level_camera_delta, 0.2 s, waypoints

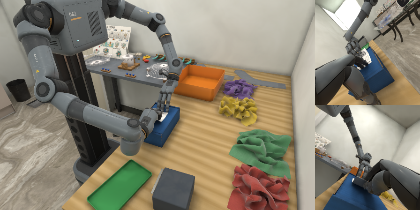R -46 539 699, 24 66 71, 37 -74 56, 0, tips 16 42 123, 24 55 124, 6 57 123, -13 56 120. L 16 568 847, -7 97 -22, 38 23 89, 96, tips 17 13 122, 29 -106 123, 6 -109 124, -18 -107 121. Base. Camera 639, -2 55 83, 100 4 0

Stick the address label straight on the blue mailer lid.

R501501499500500500500t501505498i500498499m500498499r500500500 L502512504505500499493t500500500i500500500m500519503r500500500 B500500500
